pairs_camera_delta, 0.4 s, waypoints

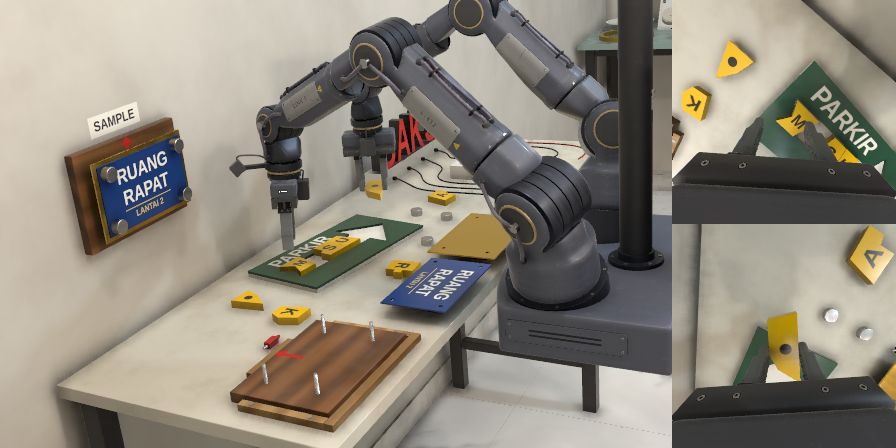R 82 -87 1984, 11 93 34, 98 -6 -17, 38. L -90 27 1724, 6 96 28, 0 -28 96, 55. Base. Camera 682, -11 -94 -34

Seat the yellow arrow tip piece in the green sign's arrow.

R: position x=-6 y=+44 z=-78 rotation rx=-0.6 ry=-7.3 rz=-2.6 grip=-10 | L: position x=-61 y=+53 z=-71 rotation rx=+5.5 ry=+31.5 rz=+7.5 | base forward=+0 left=+0 turn_left=+0.0
